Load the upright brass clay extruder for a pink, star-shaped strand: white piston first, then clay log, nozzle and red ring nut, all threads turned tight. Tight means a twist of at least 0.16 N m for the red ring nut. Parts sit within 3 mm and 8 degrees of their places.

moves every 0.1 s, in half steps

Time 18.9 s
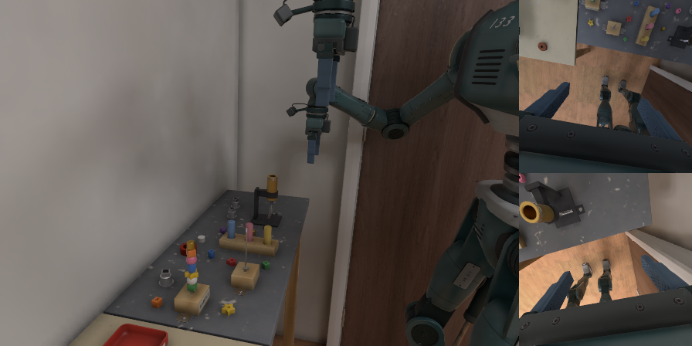C516 R549563513499600500528500596110e618536529 L536512403500600500528500596110e560468332

hold
B501501503
B505503513
B510506525
B515509538
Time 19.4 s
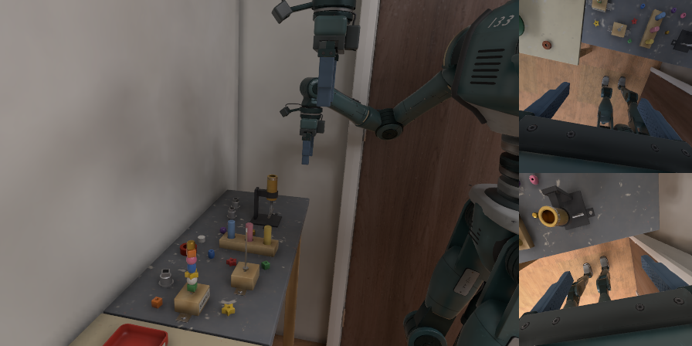C516 R542563507499600500523500597110e611536527 L534512396500600500523500597110e561468328

B519512549
B523515558
B526517565
B527518571
B528519575
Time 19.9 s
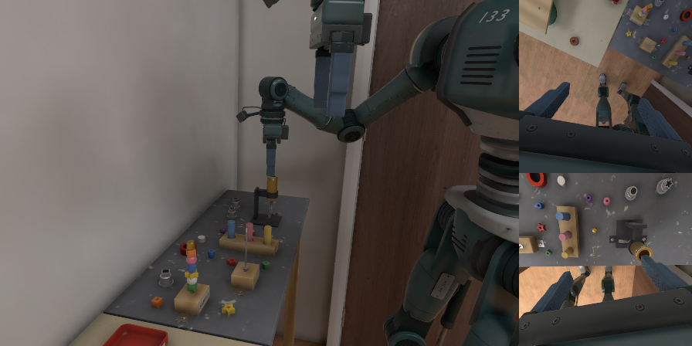C516 R510563473499600500499500600110e575536511 L529512363500600500499500600110e571468305

B529520577
B529520576
B528519573
B526518568
B523516561
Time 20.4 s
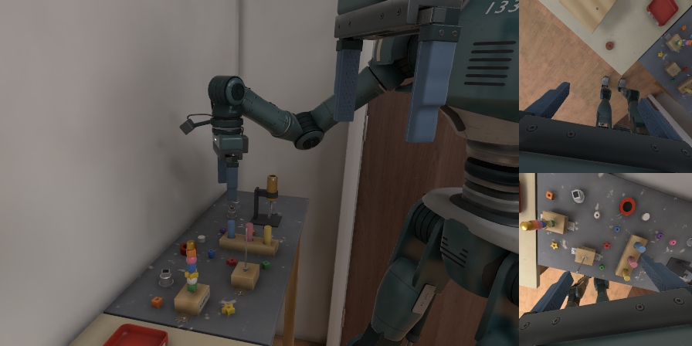C516 R486563426499600500472500596110e537536479 L534512325500600500472500596110e590468281

B520513552
B516510542
B512507530
B507504518
hold
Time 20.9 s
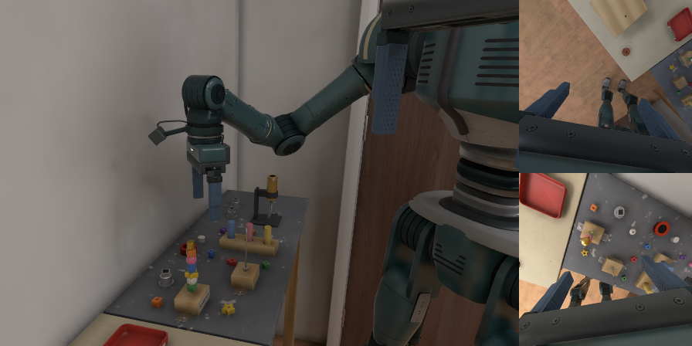C516 R479563403499600500461499592110e522536460 L539512309500600500460500592110e603468271

hold
hold
hold
hold
R495512522500502500460e499490530
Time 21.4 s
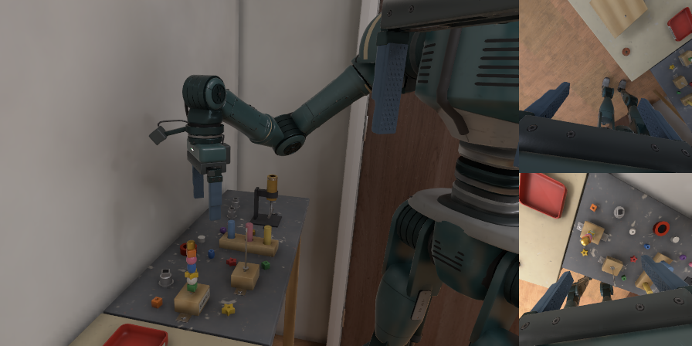C516 R479563404499600500461500592110e522536460 L539512310500600500461500592110e603468271

R490528547500504497460e498478559
R486540570500506497460e502468582
R483546582499506498460e510472586
R483550588500506500460e522484576
R481550589500508500460
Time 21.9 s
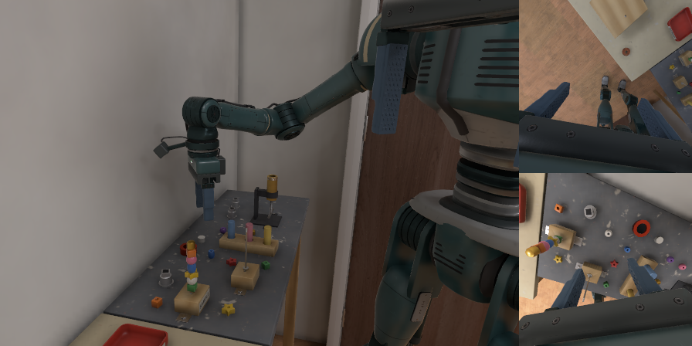C516 R475575425500600500466500594065e524530479 L539512310500600500461500592110e603468271

R478550589500508500500
R478552589500508500500
R480552588500506500500
R481552586498506501500e526500531
R480552585498508501500
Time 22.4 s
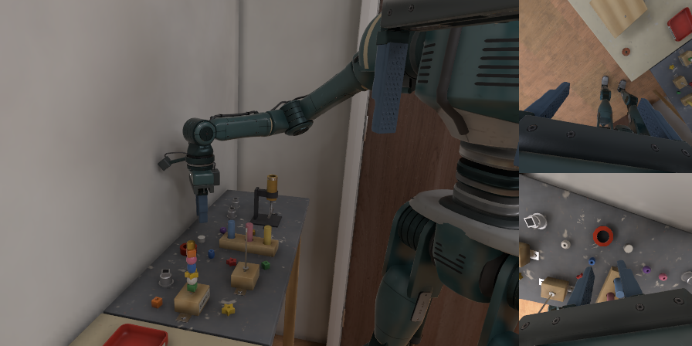C516 R470589449500600499472501596038e531529491 L539512310500600500461500592110e603468271

R482554578500508500500
R487550553
R492542528501502502500
R498524510
hold
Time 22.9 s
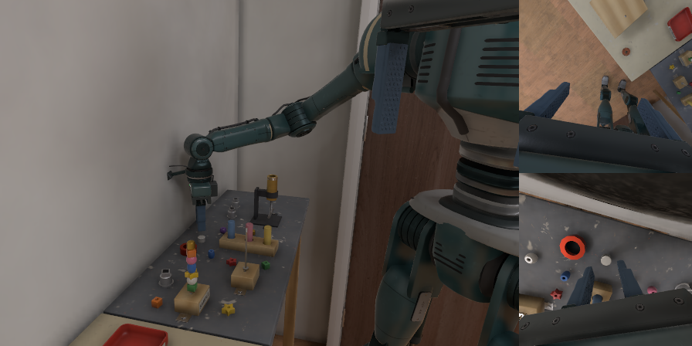C516 R467600459500600500475500597038e534530492 L539512310500600500461500592110e603468271

hold
hold
R498522501
R500544503
R500546500
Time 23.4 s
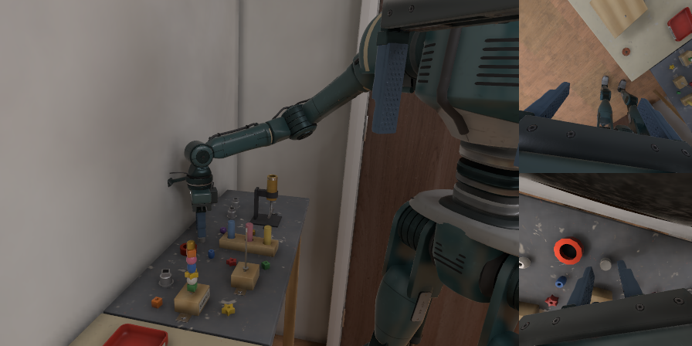C516 R467606460500600500475500597038e534532490 L539512310500600500461500592110e603468271

R500536500500500500475
R499520498
hold
R500500500
hold
hold
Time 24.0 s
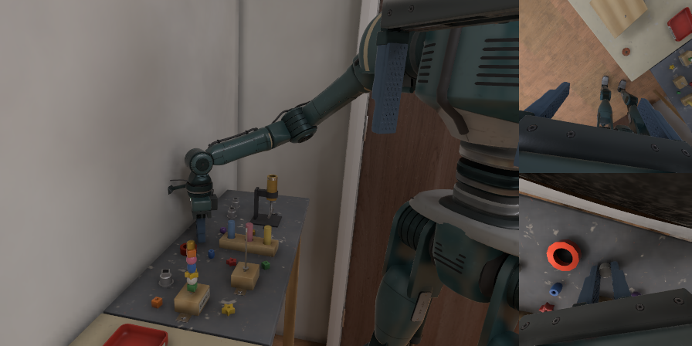C516 R467609459500600500475500597019e534534488 L539512310500600500461500592110e603468271

R507476505
R515452511
R532436525
R551432536
R561432545
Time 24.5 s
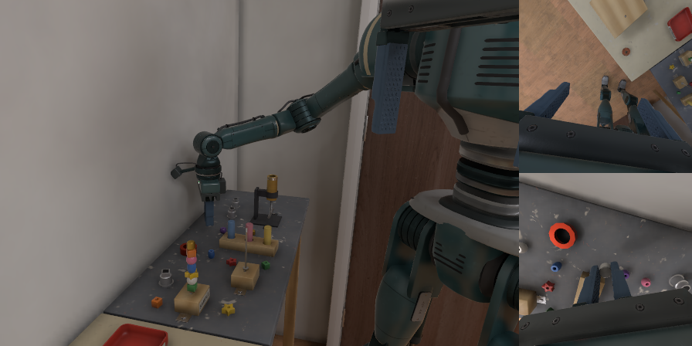C516 R474597464499600500475500597019e539526500 L539512310500600500461500592110e603468271

R565436550
R567442551
R565446550500502497500
R556456542
R544466531e474334509
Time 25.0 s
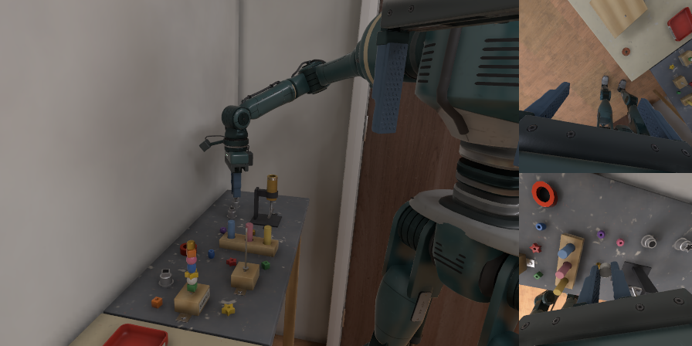C516 R490582477499600500475499597019e547497518 L539512310500600500461500592110e603468271

R536472524e463336484
R533472527e475364474
R547466537
R561454551500502500500
R568448555
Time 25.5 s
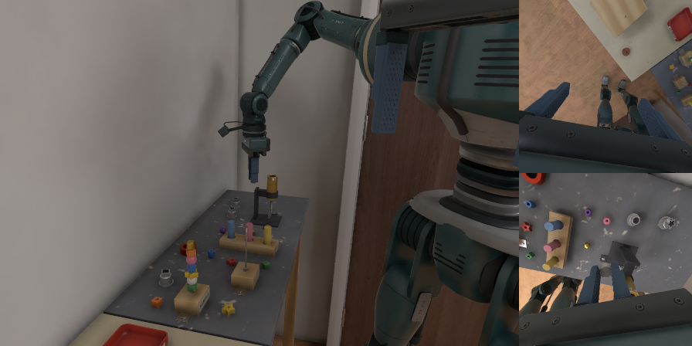C516 R503572486499600500475500597019e543459511 L539512310500600500461500592110e603468271

R569450554
R557468543
R537492529
R520504514
hold
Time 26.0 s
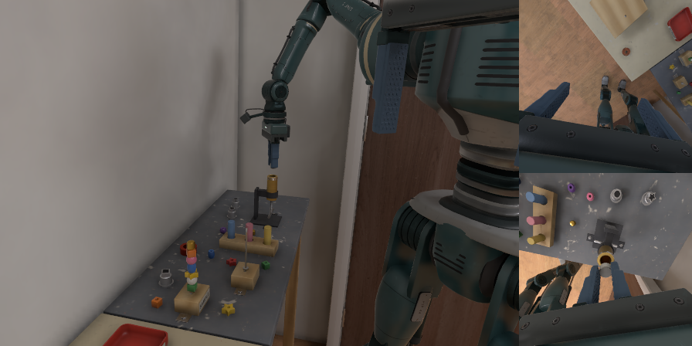C516 R516566496500600500475500597019e551446508 L539512310500600500461500592110e603468271

R501500502500502500500
hold
hold
R497512500
R495524497
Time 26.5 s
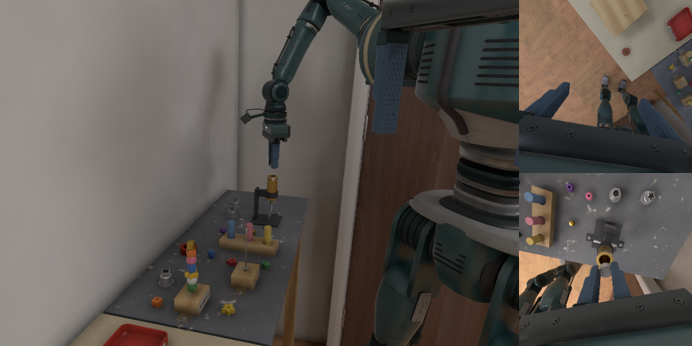C516 R516567496500600500475500597019e551446509 L539512310500600500461500592110e603468271

R496530498
R497528500500498500500
R498520501500488500500
R500512500500474500500
R500506500500464500500e496504501
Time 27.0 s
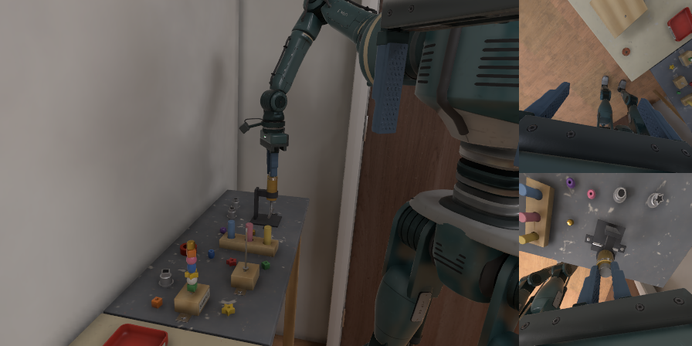C516 R515573495500600500466500594019e548452510 L539512310500600500461500592110e603468271

R500502500500462500500
R500500500500472500500
hold
hold
R500500500500500500514
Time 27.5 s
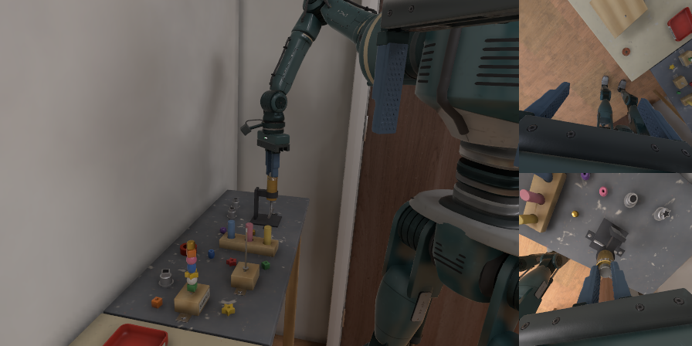C516 R515573495500600500448500586019e547452511 L539512310500600500461500592110e603468271

hold
hold
hold
hold
hold
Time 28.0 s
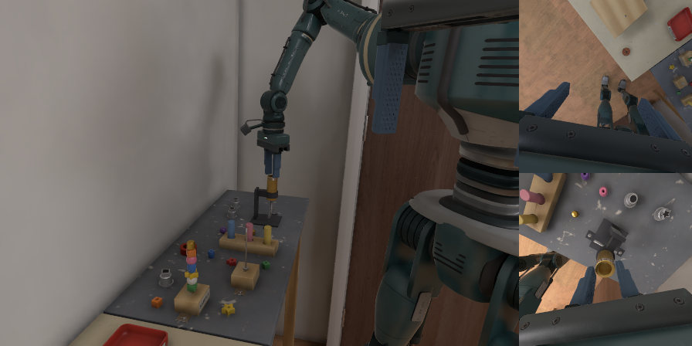C516 R515573495500600500448500586033e547452511 L539512310500600500461500592110e603468271

hold
R496490485500502500504
R487480466500504500500
R478490440500506500500
R473506418500506500500
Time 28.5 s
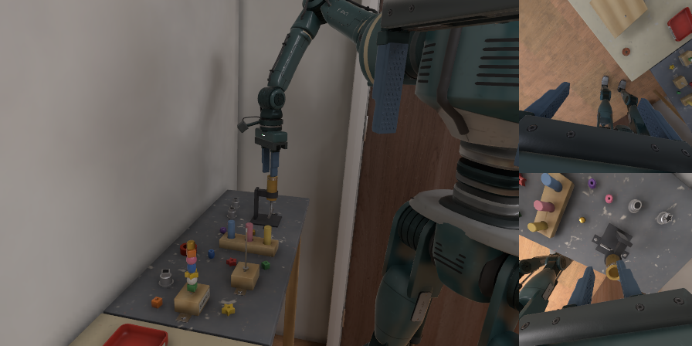C516 R512571488500600500451500587037e546452510 L539512310500600500461500592110e603468271

R470520405499506498500
R468524406499508498500
R475520424500506500500
R481516443501504502500
R484514453
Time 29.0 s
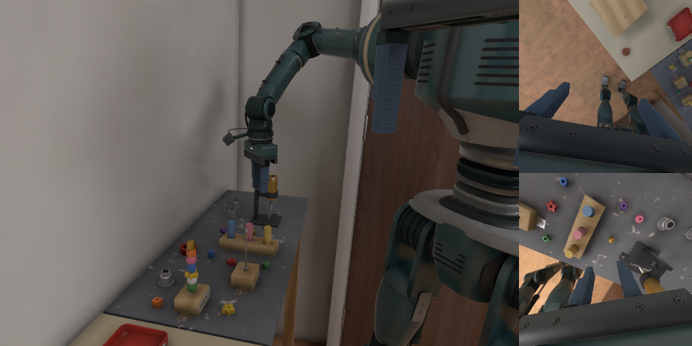C516 R505576467500600500456500590037e542478516 L539512310500600500461500592110e603468271

R484516456498504501500e540662513
R478528446498506501500e527674482
R474540433500506500500
R482544442500504500500
R493544470
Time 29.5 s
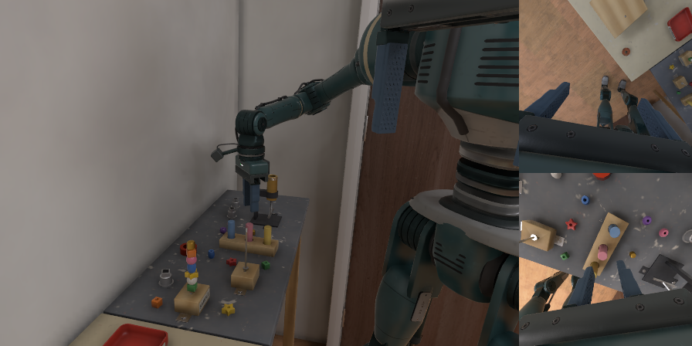C516 R500584452500600500462500592037e547518510 L539512310500600500461500592110e603468271

R499530490
R502512499
hold
R500500500500502500500
hold
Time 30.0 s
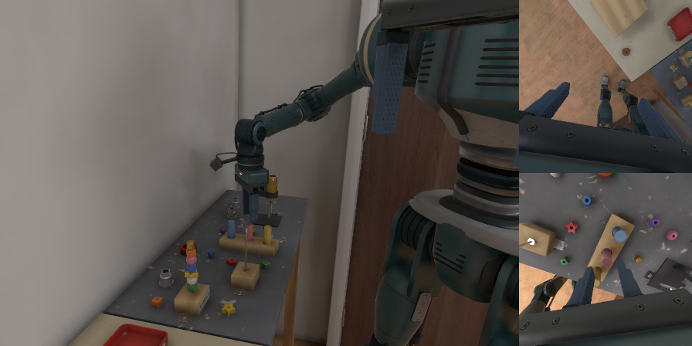C516 R500588451500600500462500592037e547521509 L539512310500600500461500592110e603468271

hold
R500516503
R498530504
R500534503
R500530500500500500480
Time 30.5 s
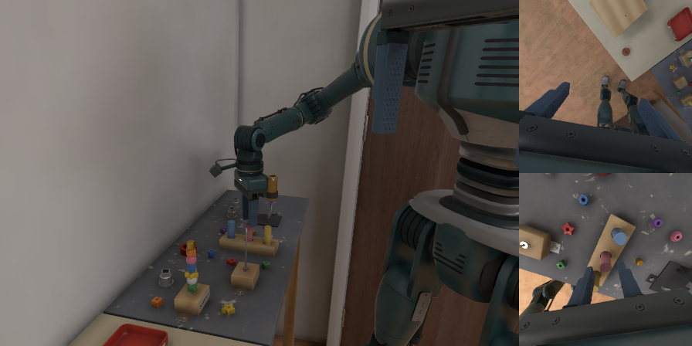C516 R500593452500600500463500593037e548523508 L539512310500600500461500592110e603468271

R500522500
R500512500
R500506500
hold
hold
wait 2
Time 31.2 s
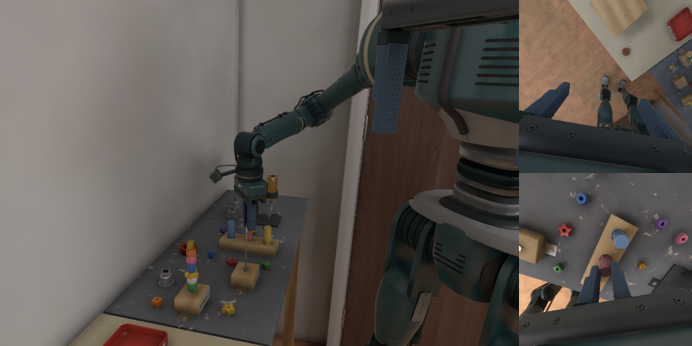C516 R500596452500600500463500593018e548525507 L539512310500600500461500592110e603468271

R500484500
R500466500
R501454502
R502450509
R512444529
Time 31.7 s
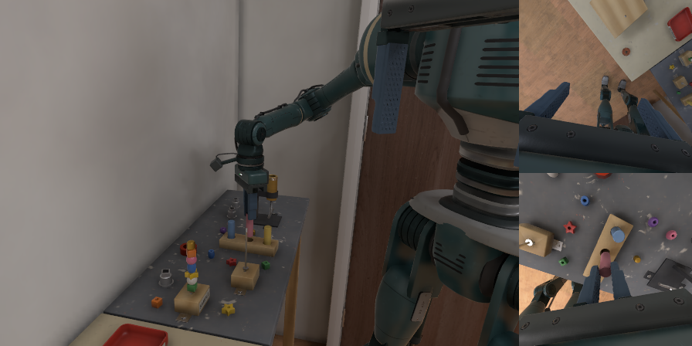C516 R500587453500600500463500593018e547519510 L539512310500600500461500592110e603468271

R517440548
R516452544
R511468532
R509476524
R511478522
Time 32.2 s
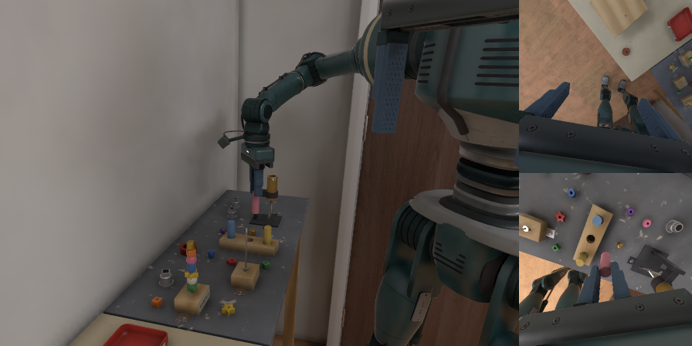C516 R503576462500600500462500593018e546492518 L539512310500600500461500592110e603468271

R509478524
R510474528502502499500e477382470
R513460547
R521444568500502500500
R526434577
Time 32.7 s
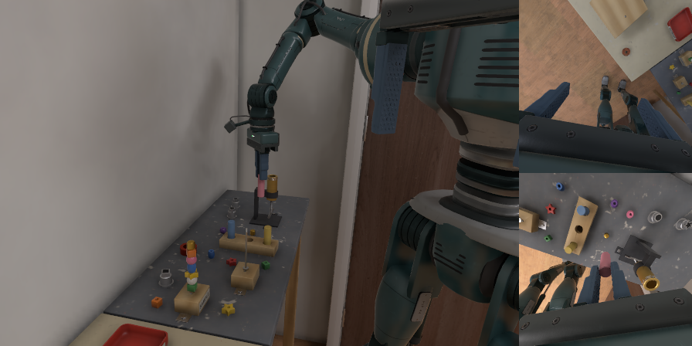C516 R507566473500600500462500593018e543456510 L539512310500600500461500592110e603468271

R529436578
R529442578500500500500
R529452578
R522480560
R513510537
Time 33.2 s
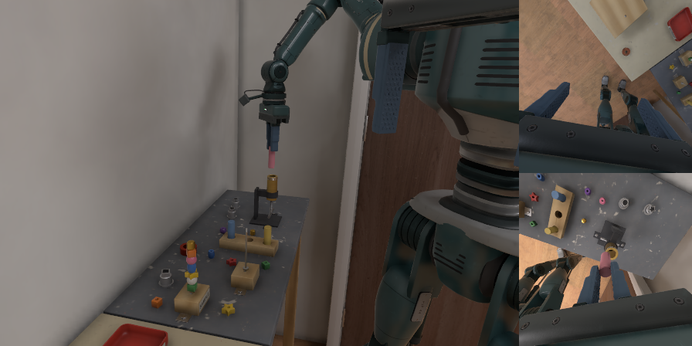C516 R515553493499600500462500593018e561440508 L539512310500600500461500592110e603468271

R506516516
hold
hold
R500500500
R500502500
